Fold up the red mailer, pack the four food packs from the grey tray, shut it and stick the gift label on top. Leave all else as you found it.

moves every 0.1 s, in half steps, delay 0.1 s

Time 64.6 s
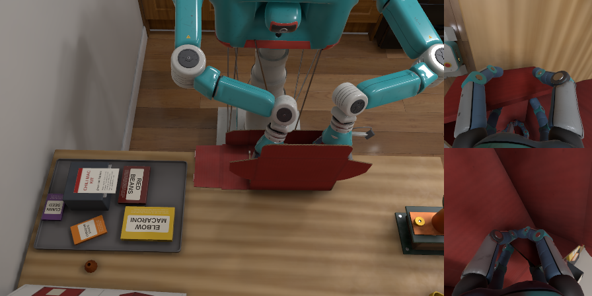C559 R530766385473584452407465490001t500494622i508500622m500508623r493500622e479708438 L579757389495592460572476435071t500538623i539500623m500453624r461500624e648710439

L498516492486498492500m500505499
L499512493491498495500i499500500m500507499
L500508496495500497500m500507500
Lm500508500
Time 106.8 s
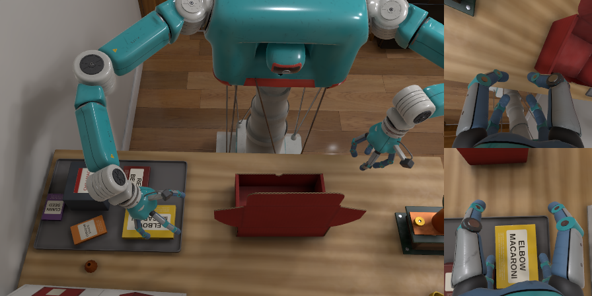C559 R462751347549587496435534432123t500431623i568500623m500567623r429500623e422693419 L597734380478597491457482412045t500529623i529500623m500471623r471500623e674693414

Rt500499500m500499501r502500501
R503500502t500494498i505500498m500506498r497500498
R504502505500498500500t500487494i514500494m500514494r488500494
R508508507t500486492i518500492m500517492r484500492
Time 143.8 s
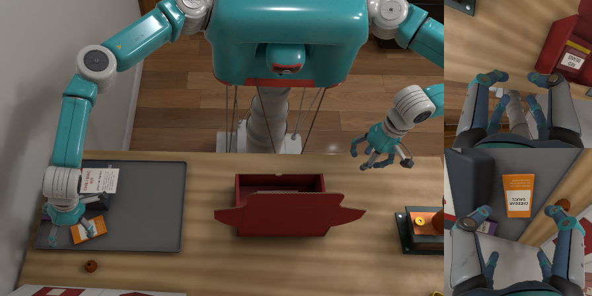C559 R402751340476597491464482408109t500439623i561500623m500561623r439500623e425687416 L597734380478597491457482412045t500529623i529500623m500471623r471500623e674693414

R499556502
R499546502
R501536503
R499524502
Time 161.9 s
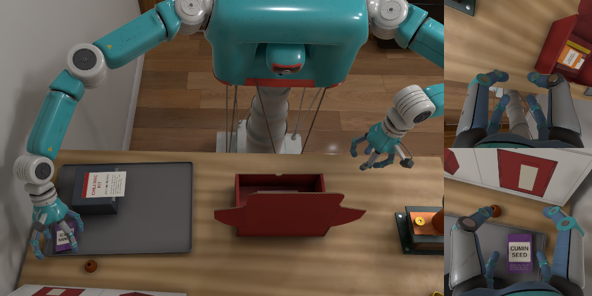C559 R397755331513581443419542541105t500441623i559500623m500559623r440500623e415695427 L597734380478597491457482412045t500529623i529500623m500471623r471500623e674693414

R502518501
R499520502
R499516502
hold
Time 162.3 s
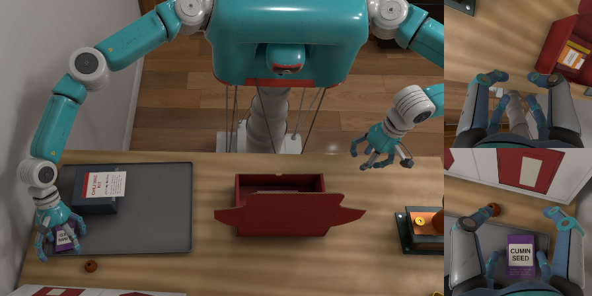C559 R397760330513581443419542541105t500441623i559500623m500559623r440500623e416698426 L597734380478597491457482412045t500529623i529500623m500471623r471500623e674693414

Rt500503500i496500500m500496500r505500500
R501500503t500511500i488500500m500488500r512500500
Ri488500500r512500500
R499500502t500509500i488500500m500488500r512500500
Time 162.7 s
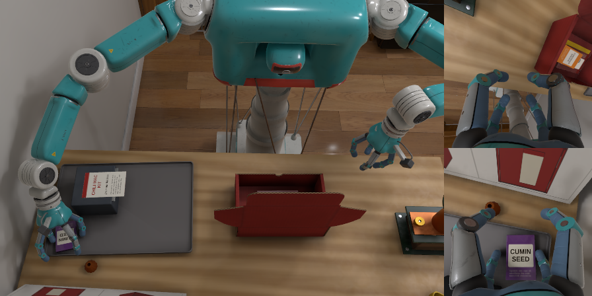C559 R397760331513581443419542541085t500451623i549500623m500549623r451500623e416698426 L597734380478597491457482412045t500529623i529500623m500471623r471500623e674693414

R499502502t500505500i490500500m500489500r511500500
Rt500504500i495500500m500495500r505500500
Rt500505500i495500500m500501500r499500500
Rt500503500i499500500m500499500r501500500
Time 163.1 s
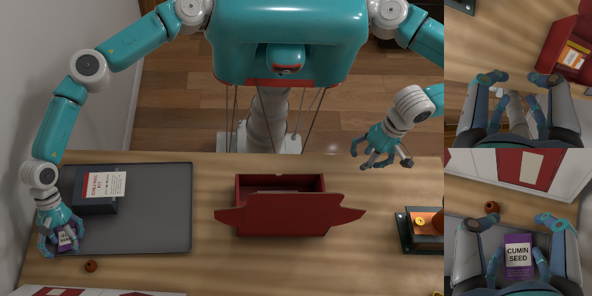C559 R397760331513581443419542541077t500455623i542500623m500546623r454500623e416698426 L597734380478597491457482412045t500529623i529500623m500471623r471500623e674693414

R500500500t500498500i494500500m500493500r507500500
Rt500500499i489500499m500487499r513500499
R501498503t500503499i486500497m500484498r516500498
R501494503
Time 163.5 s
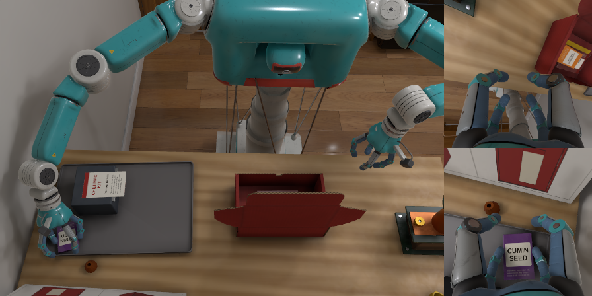C559 R397761331513581443419542541075t500457623i532500622m500545623r456500623e416699426 L597734380478597491457482412045t500529623i529500623m500471623r471500623e674693414

R499488502t500503500i495500498
R500474500i499500500
R500462500t500501501i512500503m500497500r503500500e496474500
R500460500m500497500r504500500
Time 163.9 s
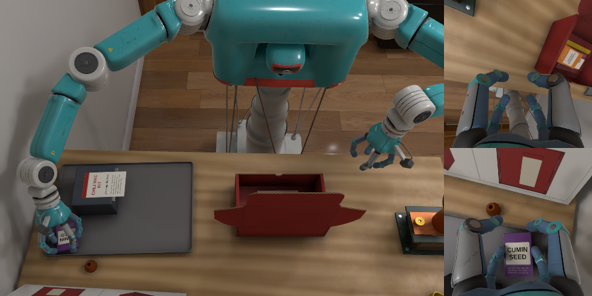C559 R397756331513581443419542541069t500460623i530500621m500542623r457500623e416695426 L597734380478597491457482412045t500529623i529500623m500471623r471500623e674693414

R499466502m500496500r505500500
R501482503m500495500r506500500
Ri502500500r507500500
Rm500494500r508500499
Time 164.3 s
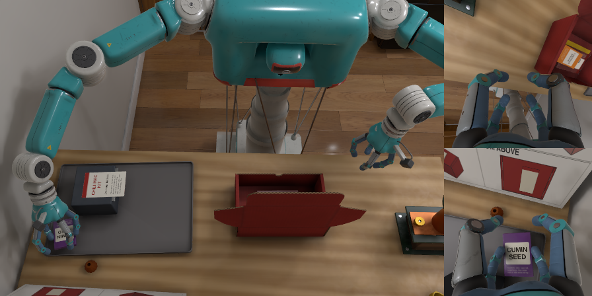C559 R397752331513581443419542541069t500460623i539500623m500543623r456500624e415693427 L597734380478597491457482412045t500529623i529500623m500471623r471500623e674693414

Rr509500499
R499492502t500504500i496500500m500498500r503500499
R503476502t500503499i495500499m500495499r505500499
R510456503t500507499i490500498m500489498r510500498
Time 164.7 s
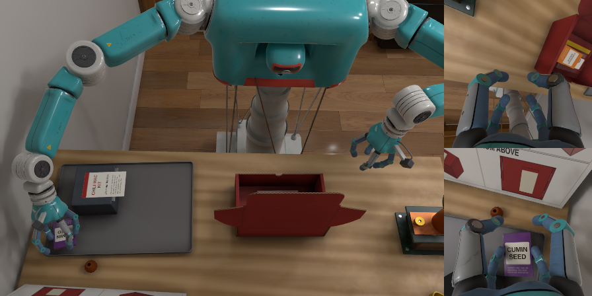C559 R397750331513581443419542541067t500463623i537500623m500543624r456500624e415691428 L597734380478597491457482412045t500529623i529500623m500471623r471500623e674693414

R522440510t500508498i487500497m500484497r516500497
R535434515
R551452519
R566476521
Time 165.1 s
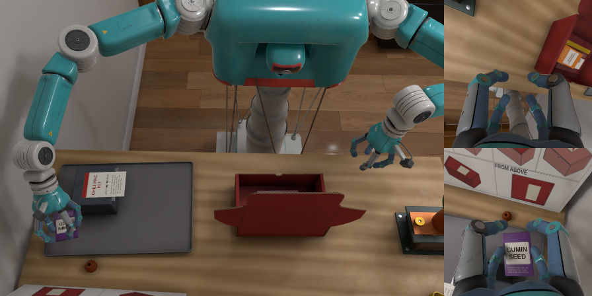C559 R406738334513581443419542541057t500470621i525500621m500540623r456500624e411682433 L597734380478597491457482412045t500529623i529500623m500471623r471500623e674693414

R582490525500498500500i500500499m500487498r515500497
R594494529502496501500t500495502i510500503m500494501r511500500
R603496532503492502500m500493500r512500499
R612496533503486502500m500492500r514500499e504472505
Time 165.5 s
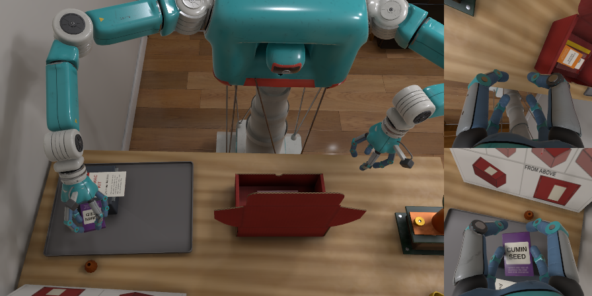C559 R425738339514582444417541539061t500467623i531500623m500541624r456500624e410676438 L597734380478597491457482412045t500529623i529500623m500471623r471500623e674693414

R619498532505482503500m500490499r516500498
R627496532507476504500m500488499r517500498
R634498531509470505500r519500497
R637496530509468505500m500486498r520500496
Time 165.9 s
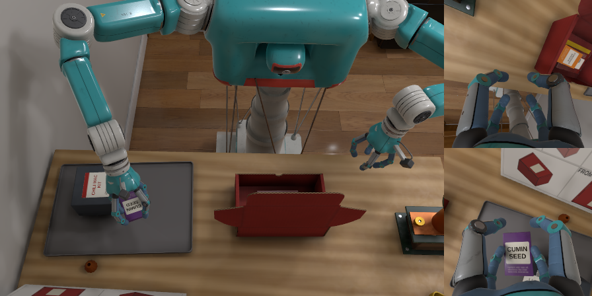C559 R457738347522585453409536523063t500465623i534500623m500542624r457500624e413672435 L597734380478597491457482412045t500529623i529500623m500471623r471500623e674694414

R640496528507464504500m500484498r521500496e534492451
R641496526507460504500m500483497r522500495e543492444
R640498523506458501500m500482497r523500494e550498439
R640498523505456498500m500481496r524500494
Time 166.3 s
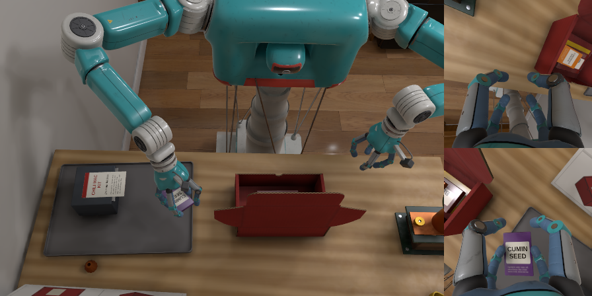C559 R489738352533588465406533496063t500465623i534500623m500542624r458500624e422671423 L597734380478597491457482412045t500529623i529500623m500471623r471500623e674694414

R638496520505456498500m500479496r526500493
R634496518504456497500m500478495r527500492
R631498516500456496500m500477495r528500492
R624498512499458493500m500476494r529500491e573522447
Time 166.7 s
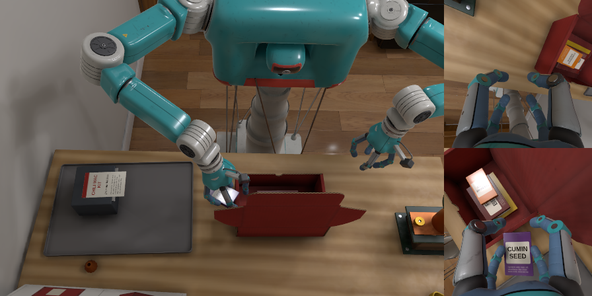C559 R519738356544588480413535465062t500465623i534500623m500541624r458500624e436674409 L597734380478597491457482412045t500529623i529500623m500471623r471500623e674693414

R616496510500460491500m500476494r530500490e571522455
R610496509498460492500m500475493r531500489
R599498507496464491500m500474493r532500488
R589498504497468489500m500473492r533500487
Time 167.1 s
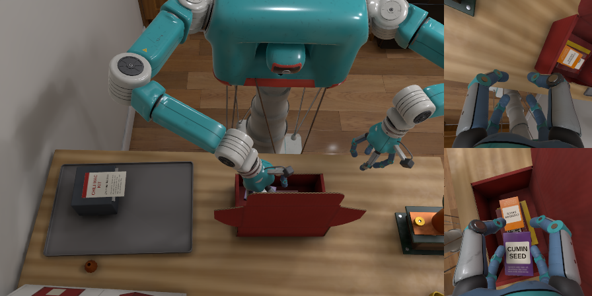C559 R542738357553584493429540442062t500465623i534500623m500541624r458500624e452680400 L597734380478597491457482412045t500529623i529500623m500471623r471500623e674693414

R574506502496474491500m500472492r534500487
R563518503495478493500m500471491r535500486
R546536503497484494500m500470491r536500486
R530546503498488495500m500469490r537500486
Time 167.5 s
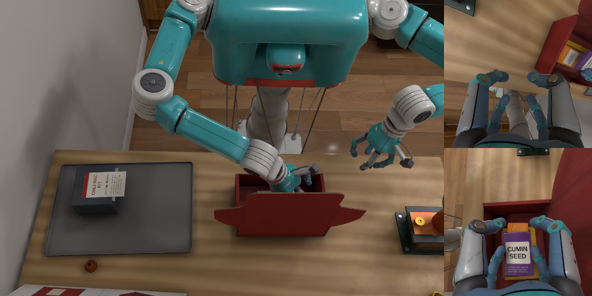C559 R554743358558582499440541431062t500465623i535500623m500541624r458500624e463688396 L597734380478597491457482412045t500529623i529500623m500471623r471500623e674693414

R515544502r538500485
R506534501m500468489
R501520503m500467489r539500485
R499508502t500494500i506500500m500471490r535500487
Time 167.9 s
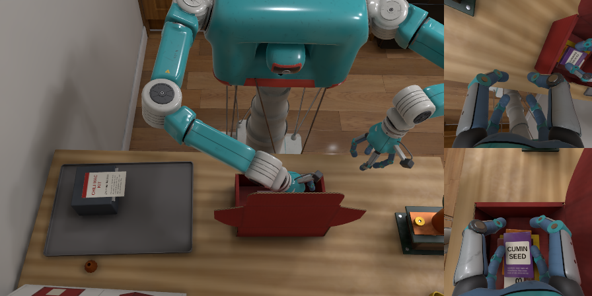C559 R557750358559581501443542430062t500465623i535500623m500541624r458500624e465694396 L597734380478597491457482412045t500529623i529500623m500471623r471500623e674693414

Rt500486500i514500500m500479494r527500491
Rt500480500i520500500m500487497r520500495
Rm500489498r517500496
Rm500491499r514500497
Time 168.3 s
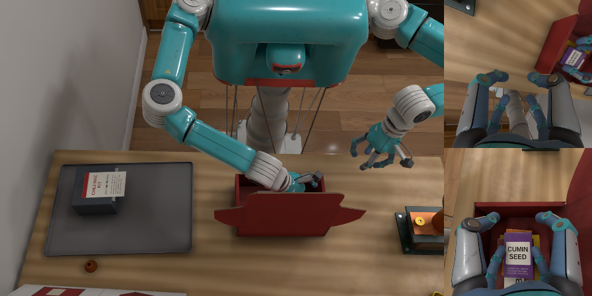C559 R557750358558581501443542430083t500447624i551500624m500543623r459500623e466694396 L597734380478597491457482412045t500529623i529500623m500471623r471500623e674693414

Rm500492499r511500497
Rm500494500r508500499
Rm500495500r505500500
Rm500497500r502500500
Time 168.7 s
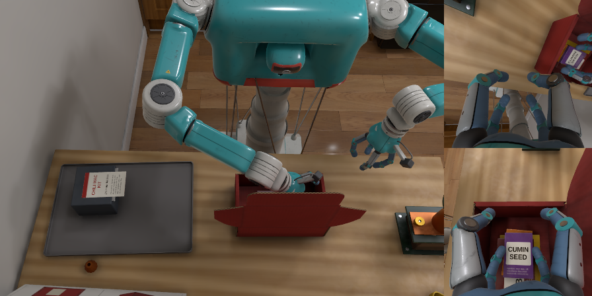C559 R557750358559581501443542430088t500445623i555500624m500546624r459500623e466694396 L597734380478597491457482412045t500529623i529500623m500471623r471500623e674693414

Rm500499500r499500501
Rm500501500r496500501
Rm500502500r493500501
Rm500503500r491500501
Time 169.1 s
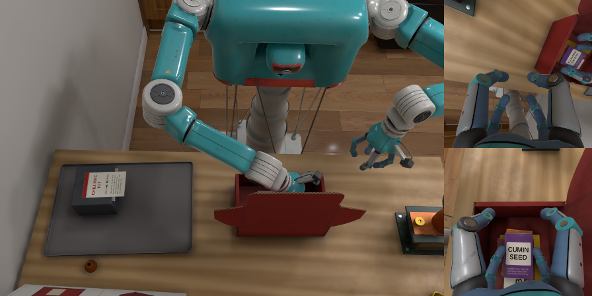C559 R557750358559581501443542430090t500444623i555500624m500548624r459500623e466694396 L597734380478597491457482412045t500529623i529500623m500471623r471500623e674693414

Rm500504500r488500501
Rm500505500r486500501
Rm500505500r490500500
Rm500505500r495500499
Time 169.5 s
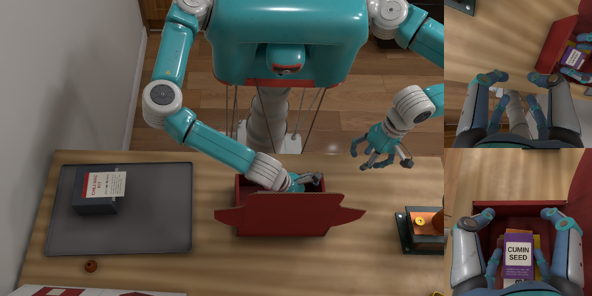C559 R556751358559581501443542430094t500445623i555500624m500552624r446500624e466694396 L597734380478597491457482412045t500529623i529500623m500471623r471500623e674693414

hold
hold
hold
R499468502 L492462486500504500500t500498500i497500500m500502500r501500500
R499440502m500500499r501500500 L484428471501510503500t500493498i491500497m500509498r508500498
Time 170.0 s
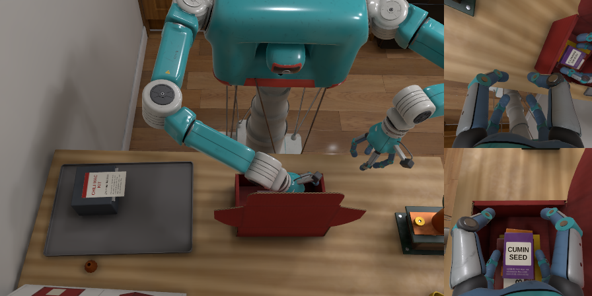C559 R556749358559581500443542430098t500445623i555500624m500555624r444500623e465693396 L597731378478597491456482412045t500529623i529500623m500471623r471500623e673692413

R497430501 L479422463503512504500t500495500i495500500m500504500r504500500
R492434502503504502500t500506500i497500500m500497500r504500500 L479432459503512504500m500503500r503500500
R469434501515520506500t500505500i496500500m500495500r505500500e478450506 L481446453501512503500t500499500i498500500m500502500r502500500
R442434502526536510500t500508500i492500500m500491500r509500500e462440515 L482458451501512503500t500493497i489500496m500511496r511500496
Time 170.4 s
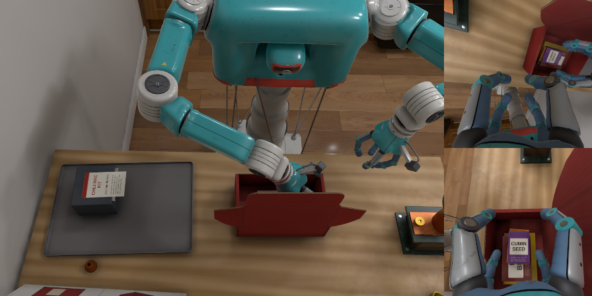C559 R553734358557582500437544436092t500448623i553500623m500553623r447500623e462684397 L592717369474597495449482416035t500524623i524500623m500476622r475500622e665687406

R413434504536554513500t500509500i489500500m500488500r512500500e446438523 L480466445501512503500t500499500i498500500m500501500r501500500
R395436503541568516500i489500500m500488500r512500500e441438529 L481472439500514504500t500496499i494500498m500505498r505500499
R388442504545574518500t500506500i488500500m500488500r512500500e441440536 L482478433500514504500t500504502i506500503m500495503r495500503
R391444503542574519500t500504500i488500500m500488500r512500500e449442538 L483480428500512504500i505500502m500496502
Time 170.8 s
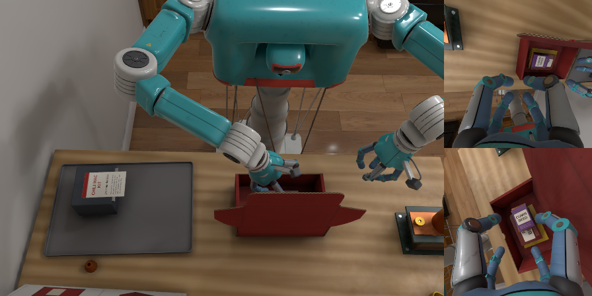C559 R531721358548588501413548487070t500457623i541500624m500540623r460500623e450670403 L588711355471596499441481422027t500521622i518500621m500480621r480500622e655685400

R404452504536570518500t500510500i488500500m500488500r512500500e460452535 L481484423500512504500
R420460499531562515500t500512500i487500500m500488500r512500500e473462528 L484488422500512504500
R437466486524552514500t500512500i492500500m500495500r505500500 L491494447499508502500
R449470469519544511500t500511500i494500500m500495500r505500500 L496496475499504502500
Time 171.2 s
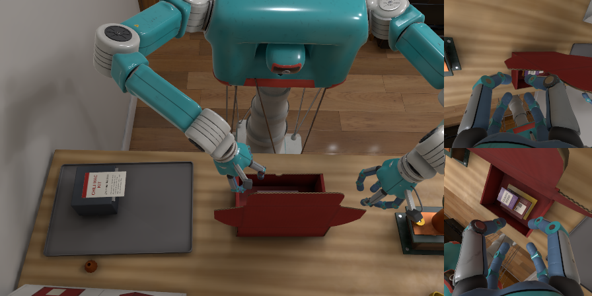C559 R511712356538593502416533544044t500471623i527500624m500528623r472500623e444661409 L584709339469595502434480427034t500524623i523500623m500477623r476500623e641682394

R457474453515538511500t500506500i496500500m500496500r504500500 L500496491
R463478438513536510500t500502499i496500499m500496499r504500499
R469484428511532509500t500505498i490500497m500491497r509500497
R475488429510526508500t500501500i499500500m500499500r501500500
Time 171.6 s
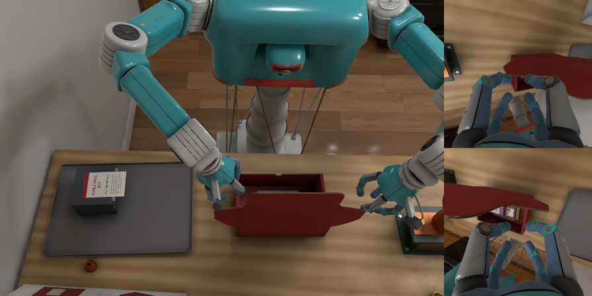C559 R503708342533595503429522567032t500477622i521500622m500522622r478500622e451661406 L584709338468595502434479427034t500524623i523500623m500477623r476500623e640682394

R487492458504514505500
R495494488502506501500
R499496502
Ri501500500
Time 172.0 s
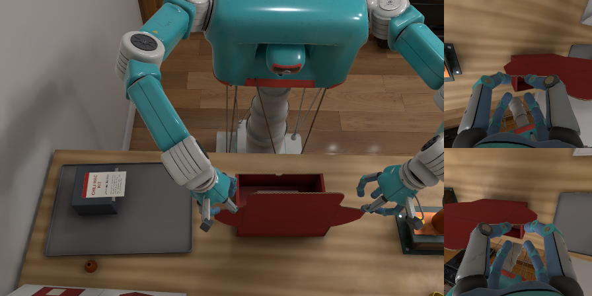C559 R502708338532595503432520571034t500476623i523500623m500524623r476500623e457663403 L584709338468595502434479427034t500524623i523500623m500477623r476500623e640682394

hold
hold
R507526504497500501500 L487528502498500499500
R515556506 L476558502498502499500
